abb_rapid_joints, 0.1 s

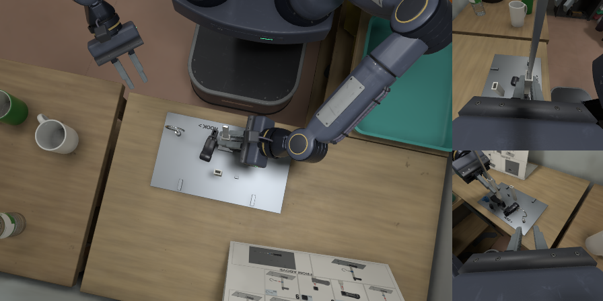R joints -54 -10 -64 125 26 29 101, 426 -220 188, 59 49 -64, 64 -77 0, 24. L joints 9 40 22 90 23 50 82, 512 7 134, 0 -79 -62, -100 0 0, 11. Torso joints 419. Base. Camera 658 45 1104, -12 -3 -99, -21 98 0
T_ROB_R: MoveAbsJ [-53.5,-10.3,-64.2,124.8,26.3,29.1,100.5], vmax, fine, tool0;
T_ROB_R: g_MoveTo 23.8;
T_ROB_L: MoveAbsJ [9.1,40.0,22.0,90.3,23.3,49.8,82.2], vmax, fine, tool0;
T_ROB_L: g_MoveTo 11.3;
Set_torso [419.0];
Set_base [0.0,0.0,0.0];

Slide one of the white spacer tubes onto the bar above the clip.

T_ROB_L: MoveAbsJ [9.9,42.2,21.8,91.2,23.5,47.5,80.0], vmax, fine, tool0;
T_ROB_L: g_MoveTo 0.1;
Set_base [0.0,0.1,0.0];
